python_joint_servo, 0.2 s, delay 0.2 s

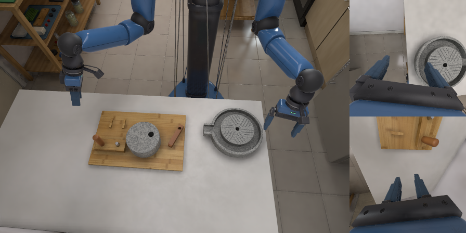R joints 37 7 108 2 -91 39, 468 -493 195, 36 -22 -91, 91 28 29, 36. L joints 16 4 101 10 -87 152, 518 298 122, 33 -8 -94, -24 -97 0, 94. Torso joints 845. Base. Camera 880 -58 883, -46 -6 -89, -7 100 -3
right.servo_j([0.642, 0.125, 1.893, 0.040, -1.588, 0.684])
right.gripper.move(0.036)
left.servo_j([0.271, 0.062, 1.760, 0.172, -1.514, 2.647])
left.gripper.move(0.094)
torso.move(0.845)
base.move(0.000, 0.000, 0.000)

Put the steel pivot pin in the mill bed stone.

right.servo_j([0.500, 0.138, 1.793, 0.078, -1.574, 1.537])
left.servo_j([0.278, 0.067, 1.751, 0.174, -1.514, 2.639])
